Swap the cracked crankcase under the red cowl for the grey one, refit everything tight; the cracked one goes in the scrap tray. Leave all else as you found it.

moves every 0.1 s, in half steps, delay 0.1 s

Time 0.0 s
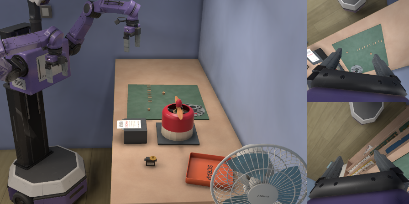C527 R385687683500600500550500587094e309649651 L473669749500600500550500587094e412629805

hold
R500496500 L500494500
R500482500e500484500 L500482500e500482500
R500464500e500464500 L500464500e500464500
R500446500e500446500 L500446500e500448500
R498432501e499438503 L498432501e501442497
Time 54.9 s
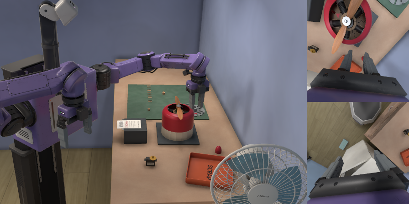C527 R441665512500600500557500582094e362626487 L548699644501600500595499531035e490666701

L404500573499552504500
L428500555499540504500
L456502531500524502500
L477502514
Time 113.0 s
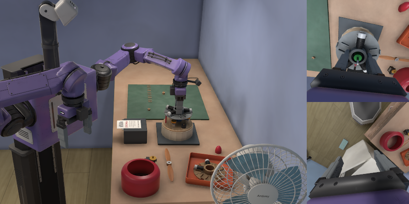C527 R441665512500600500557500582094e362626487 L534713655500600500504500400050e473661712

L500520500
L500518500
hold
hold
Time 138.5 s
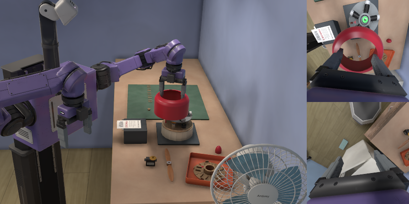C527 R441665512500600500557500582094e362626487 L526681636500600499595500470087e488663703

L549500616
L536522583
L522534550
L510530522
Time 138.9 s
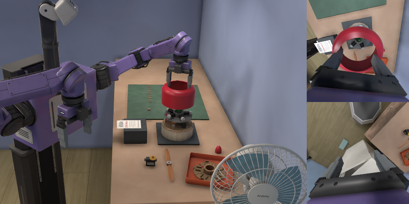C527 R441665512500600500557500582094e362626487 L533681653500600499595500470087e482665708

L503518509
hold
hold
hold
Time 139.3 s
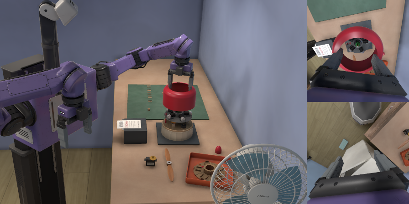C527 R441665512500600500557500582094e362626487 L534684655500600500595500470087e481666708

hold
hold
hold
L498498500
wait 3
L500516500
L500536500
L500566500
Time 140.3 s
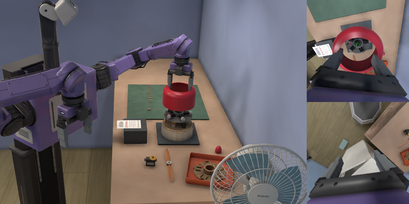C527 R441665512500600500557500582094e362626487 L534685655500600500595500470087e480666709

L500590500
L500604500
L500608500
L500592500
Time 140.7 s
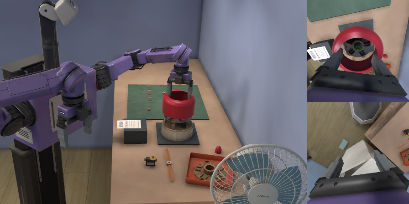C527 R441665512500600500557500582094e362626487 L534699655500600500595500470087e476669711

L500572500
L498550500
L498532500
L498518500
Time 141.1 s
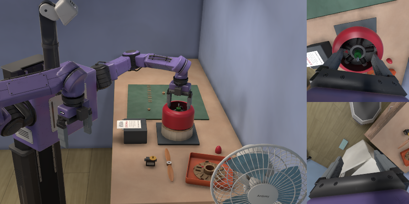C527 R441665512500600500557500582094e362626487 L534711655500600500595500470087e474671712

L500508500
hold
hold
L500508500
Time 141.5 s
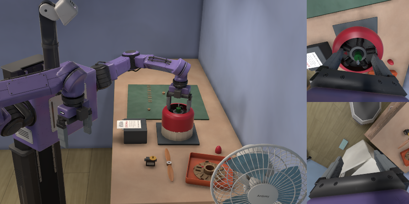C527 R441665512500600500557500582094e362626487 L534712655500600500595500470087e474671712

L500518500e497492504
L500526500e498496500
L500534500e495498503
hold
hold
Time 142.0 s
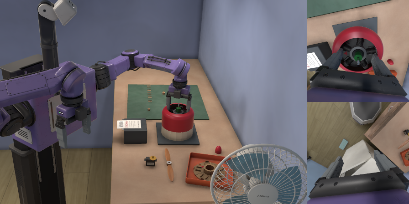C527 R440665512501600500557500582094e362626487 L534713655501600500595499470086e474670712

L498524502
L500514502
L500502502
L500494500
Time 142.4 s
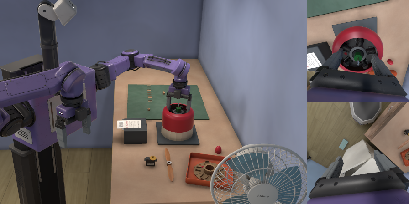C527 R440665512500600500557500582094e362626487 L534713655501600500595499470086e474670712

L500492500
hold
hold
hold
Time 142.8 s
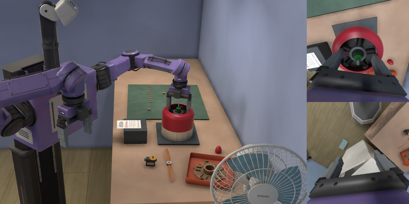C527 R441665512500600500557500582094e362626487 L534713655501600500595499470087e474670712

L500494500502500502490
L500498502502500502490
L498502500502500502496
hold
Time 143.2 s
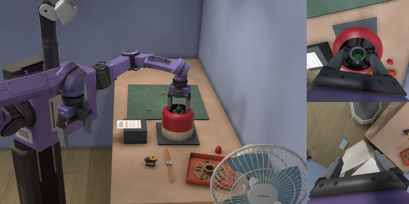C527 R441664512500600500557500582094e362626487 L534712655500600500595500470072e474670712

L500502500
hold
hold
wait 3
L500480500
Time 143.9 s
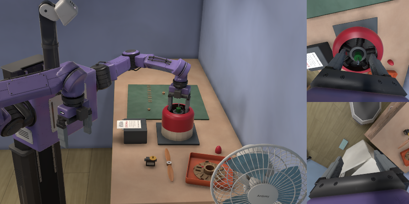C527 R441665512500600500557500582094e362626487 L534713655500600500595500470072e474670712

L500458500
L498434498
L497424493500498500500
L494436475500496500500
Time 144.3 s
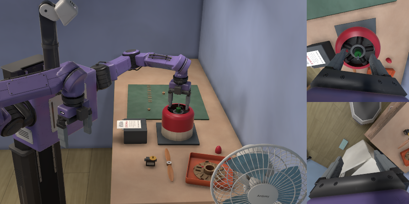C527 R441665512500600500557500582094e362626487 L534704655500600500595500470072e476669712

L491458448500492500500
L484488414500488500500
L479512387500484500463
L475530372500482500500
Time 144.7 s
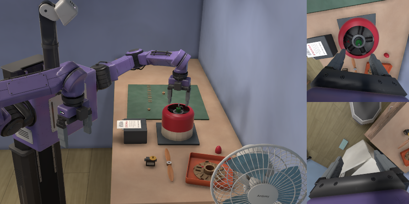C527 R441665512500600500557500582094e362626487 L532700644500600500597500476064e482667708

L474540366500480500500
L475546364498480500500
L475550364498480500500
L474556366498480500500
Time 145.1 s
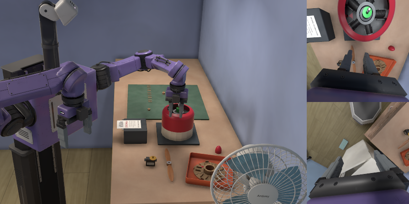C527 R441665512500600500557500582094e362626487 L528707622500600501599500486035e494665698

L476562370498480500500
L477572376498480500500e564512412
L477584384498480500500
L480598401498480500500
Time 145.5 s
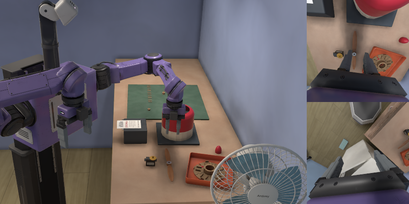C527 R441665512500600500557500582094e362626487 L524717602500600501600500497035e505666683

L485604422498482500500
L490596450498486500500
L495576473498490500500
L498548489
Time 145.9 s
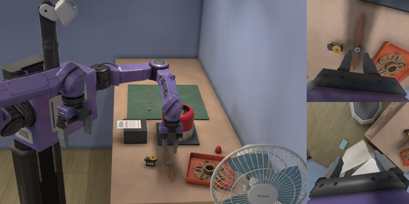C527 R441665512500600500557500582094e362626487 L522732592500600501600500506035e509670674

L500524498498496500500
hold
hold
hold
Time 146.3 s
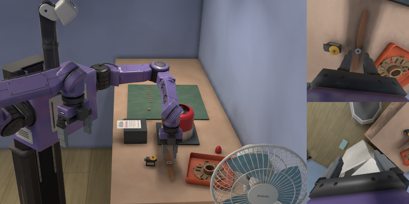C527 R441665512500600500557500582094e362626487 L522736592500600500600500508035e509671674

L500500500
hold
L500512500
L500532500
L500550500e501520492
L500556500e501524492
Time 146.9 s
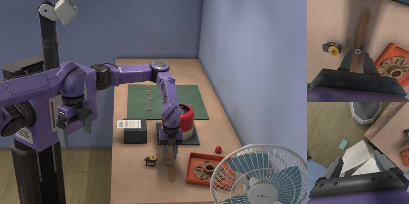C527 R441665512500600500557500582094e362626487 L522738592500600500600500508035e509672674

L500548500e499526494
L500530500e501512494
L498514500500502500500e501504496
Le500502498
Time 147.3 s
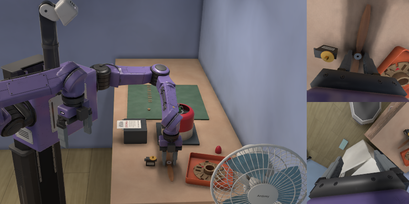C527 R441665512500600500557500582094e362626487 L522745592500600500600500508035e510674673

hold
hold
L500500500500500500481
hold
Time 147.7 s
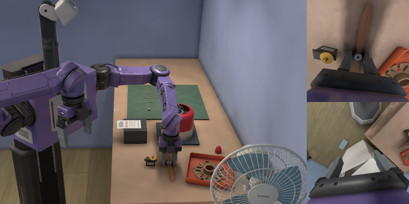C527 R441665512500600500557500582094e362626487 L522746592500600500600500507033e509675673

hold
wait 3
L500480500
L500456500
L500420500
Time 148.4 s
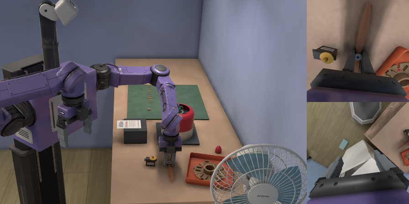C527 R441665512500600500557500582094e362626487 L522744592500600500600500507022e509674673

L500392500
L501372504e498458512
L502364513e493458515
L505364529e487458528
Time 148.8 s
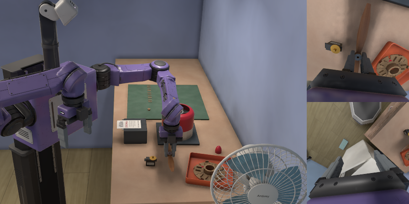C527 R441665512500600500557500582094e362626487 L522728592500600500600500507022e509667675

L508370548500502500500e482462535
L514384573
L516402596
L521428615
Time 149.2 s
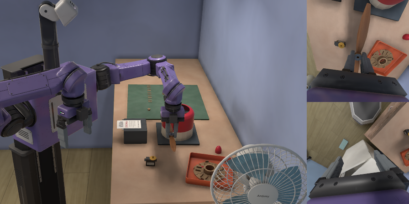C527 R441665512500600500557500582094e362626487 L524708599500600499600500506022e505662683

L523452628
L525474636502502500500
L527488641
L526496644
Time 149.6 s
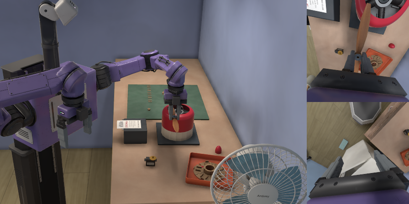C527 R441665512500600500557500582094e362626487 L528700619500600499600500506022e494663697

L526500644
L525502640
L524502632502502500500
L520502609
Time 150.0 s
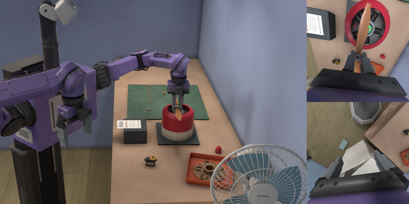C527 R441665512500600500557500582094e362626487 L532699641500600499600500505022e482668708

L514502582
L508502550
hold
hold
